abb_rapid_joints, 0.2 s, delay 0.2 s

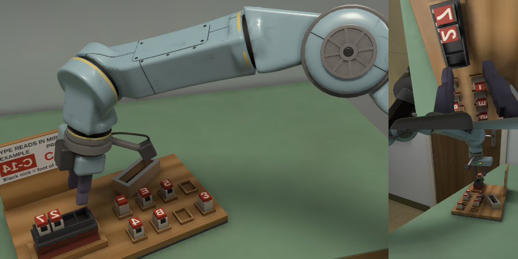R joints 21 64 25 49 -34 71 -63, 775 -114 921, 19 14 -97, 62 -79 1, 34. Torso joints 522. Base. Camera 519 396 1397, 13 -83 -55, -99 -16 0
MoveAbsJ [20.9,64.1,25.4,49.0,-34.3,71.1,-62.6], vmax, fine, tool0;
g_MoveTo 34.1;
Set_torso [522.4];
Set_base [0.0,0.0,0.0];

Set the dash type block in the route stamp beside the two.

MoveAbsJ [27.3,62.8,24.6,59.7,-33.5,63.5,-63.2], vmax, fine, tool0;
Set_base [0.0,-0.1,0.0];
